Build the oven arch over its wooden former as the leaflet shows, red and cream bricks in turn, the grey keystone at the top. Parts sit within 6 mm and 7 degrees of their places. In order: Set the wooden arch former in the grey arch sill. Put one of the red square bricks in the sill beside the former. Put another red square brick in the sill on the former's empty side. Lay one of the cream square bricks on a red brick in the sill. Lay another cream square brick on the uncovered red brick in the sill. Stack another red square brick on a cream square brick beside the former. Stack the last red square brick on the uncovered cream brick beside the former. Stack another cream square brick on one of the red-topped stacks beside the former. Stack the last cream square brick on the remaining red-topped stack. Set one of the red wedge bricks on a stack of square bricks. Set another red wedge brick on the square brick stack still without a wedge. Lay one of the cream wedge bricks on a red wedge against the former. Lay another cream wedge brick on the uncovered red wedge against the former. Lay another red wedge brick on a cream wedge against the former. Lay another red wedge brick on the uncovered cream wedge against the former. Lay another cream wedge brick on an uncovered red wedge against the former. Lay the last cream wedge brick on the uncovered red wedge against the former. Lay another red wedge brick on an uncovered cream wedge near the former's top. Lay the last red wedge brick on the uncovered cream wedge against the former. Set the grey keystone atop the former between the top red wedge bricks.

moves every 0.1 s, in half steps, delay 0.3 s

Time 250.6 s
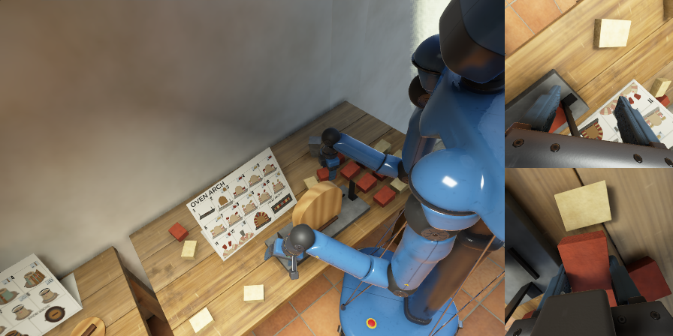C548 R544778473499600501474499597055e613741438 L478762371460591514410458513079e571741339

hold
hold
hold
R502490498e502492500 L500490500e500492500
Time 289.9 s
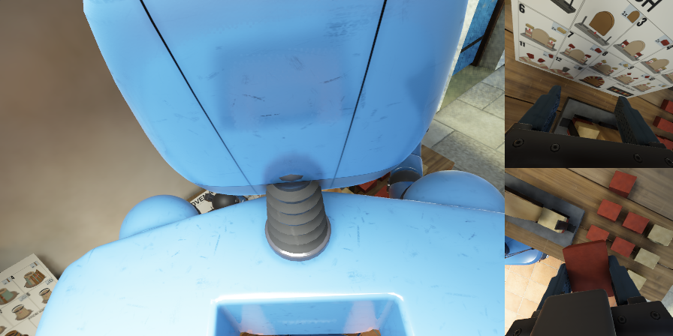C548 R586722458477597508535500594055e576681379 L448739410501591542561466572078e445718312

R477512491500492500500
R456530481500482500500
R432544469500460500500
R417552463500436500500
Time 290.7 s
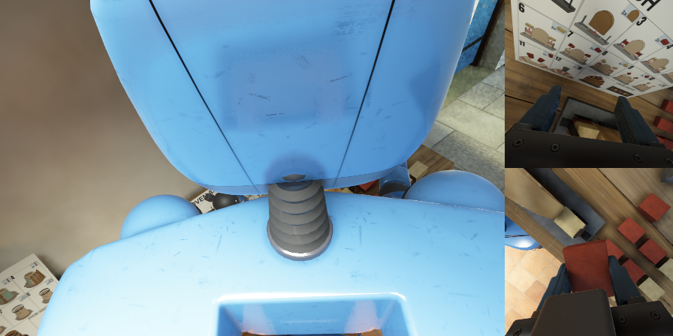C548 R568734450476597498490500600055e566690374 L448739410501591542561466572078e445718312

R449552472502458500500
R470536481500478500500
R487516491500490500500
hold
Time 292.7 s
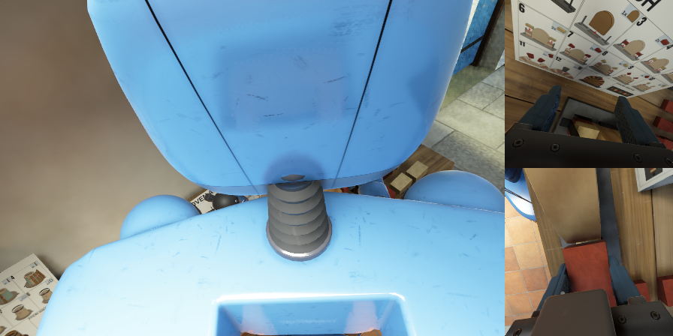C548 R551752440480597486443500582055e557695369 L448739410501591542561466572078e445718312

R500530498
R500540498
R500546500
R500546500
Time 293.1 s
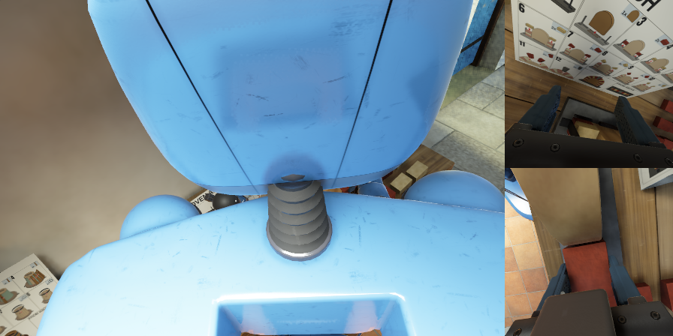C548 R551758441480597486443500582055e557695369 L448739410501591542561466572078e445718312

R500534500
R500522500
R500512500
R500506498500500500523
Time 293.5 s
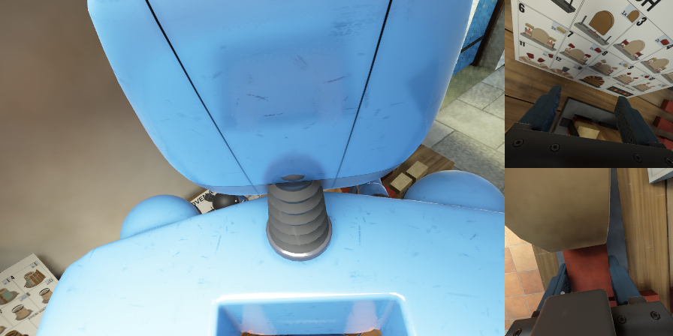C548 R551768440480597486443500582055e557694371 L448739410501591542561466572078e445718312

hold
hold
hold
hold
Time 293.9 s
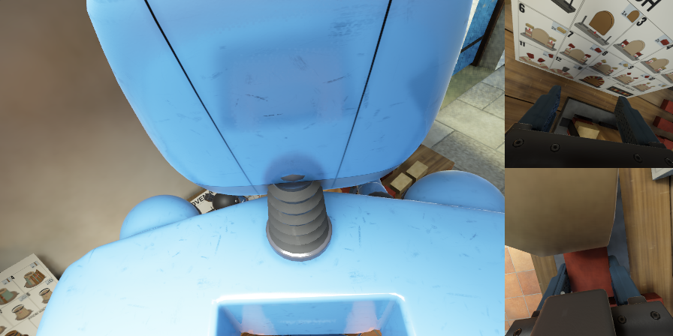C548 R551770441480597486443500582055e557693372 L448739410501591542561466572078e445718312

R500500500
hold
hold
R500480498 L475506497500492500500
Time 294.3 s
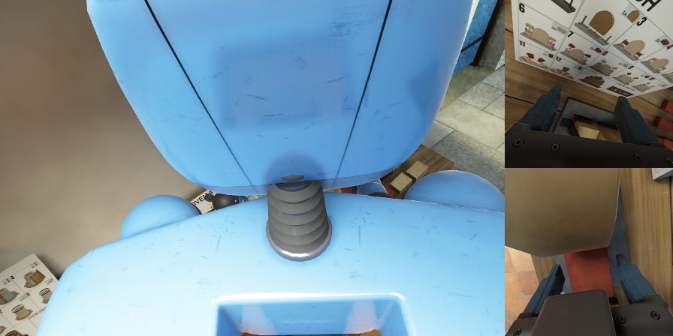C548 R551770440480597486443500582078e557693372 L448739410501591542561466572078e445718312

R502458500 L445514494502482498500
R512444503507502505500 L417512481503460494500
R527436505513502511500 L398506467505438489500
R559444505516502514500 L397502463507428487500
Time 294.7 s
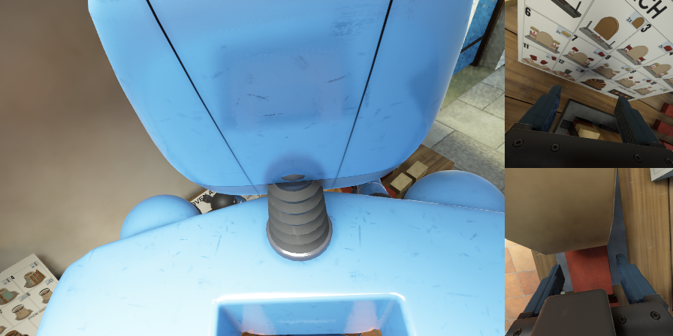C548 R551766441480597486443500582078e557694370 L442740409499591542556465575078e446718310

R587458506514502515500 L405500464508424485500
R606482498502500504500 L414498471510422483500
R612502491491498493500 L419500479510424481500
R603510488485498488500 L422506487510424481500
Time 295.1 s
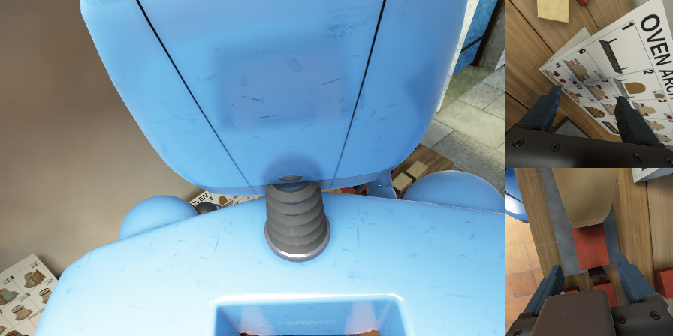C548 R563754442471596496446486583078e565697366 L420741402486589543508458590078e447718304

R587508488487498487500 L425508492512424479500
R561502491491498491500 L429512496514426478500
R540498494495500494500 L432514502514426478500
R520498498498500496500 L437520509513426476500
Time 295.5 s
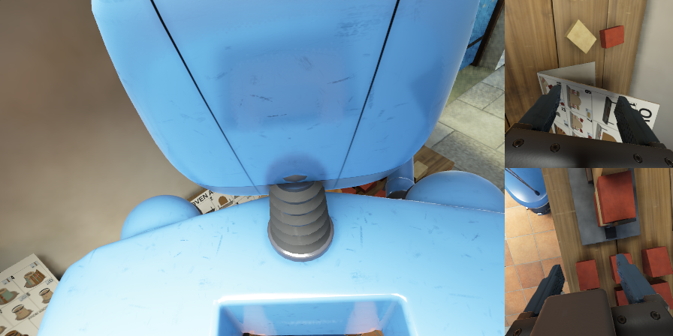C548 R585755440477597488444497583078e574690371 L404742398477589540452454574078e448718306

R506500499 L440524517515428474500
L440532525513428474500
L443540531511426475500
L446548540511426475500
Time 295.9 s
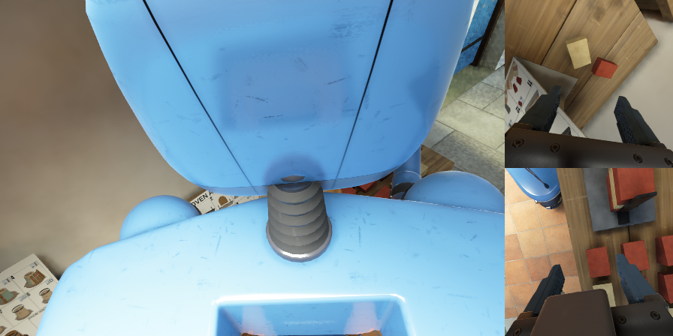C548 R591755439480597486443500582078e576687373 L389747400472589535413461530078e444718313

L447556548511426473500
L450566558509428473500
L455574565505430473500
L463576565503438475500
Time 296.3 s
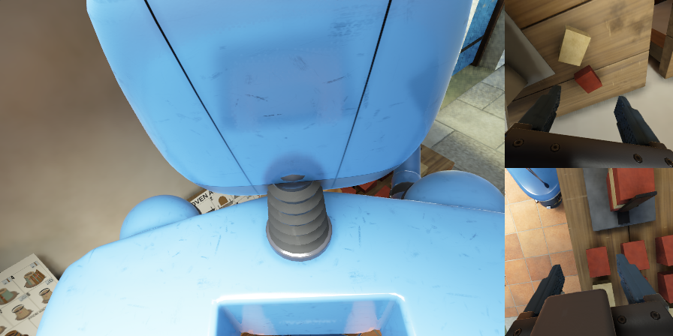C548 R591755439480597486443500582078e576687373 L377758408473592527405480475078e436716326

L471572562502450480500
L481556546500464486500
L489538531499478492500
L498522516500490496500
